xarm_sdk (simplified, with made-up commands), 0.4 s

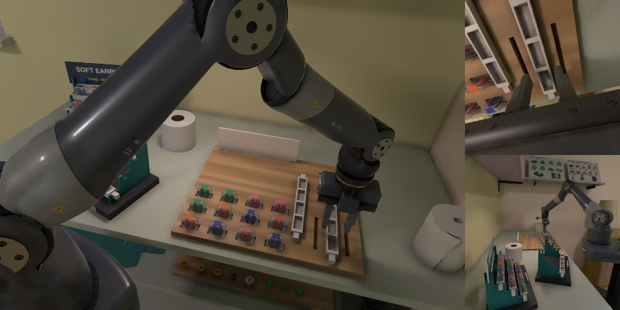R 500 -339 808, 0 1 -100, 29 -96 -1, 36. Base. Camera -40 -365 1320, 72 39 -58, 50 -86 5
arm.set_servo_cartesian([499.9, -338.9, 808.3, -179.7, -0.1, 16.8])
arm.set_gripper_position(280)
base.move(0.0, 0.0, 0.0)

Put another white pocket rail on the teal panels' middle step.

arm.set_servo_cartesian([499.7, -337.8, 788.0, -180.2, -0.4, 17.3])
